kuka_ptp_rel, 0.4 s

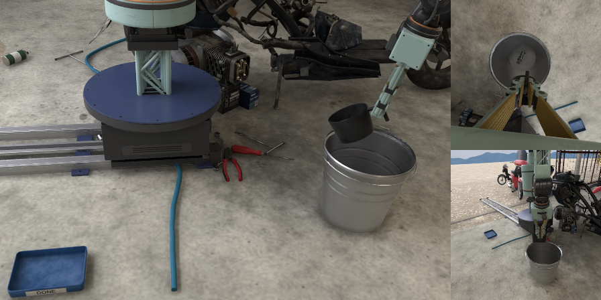R joints 38 74 90 -3 26 2, 615 -473 413, -15 9 -98, -61 -79 2, 9. Torso joints 21. Base. Camera -52 -1490 1013, 18 81 -56, 98 -18 6

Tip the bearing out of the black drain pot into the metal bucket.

PTP_REL {A1 -1.19, A2 0.50, A3 -0.91, A4 2.02, A5 -6.15, A6 1.29}
GRIP(0.0)
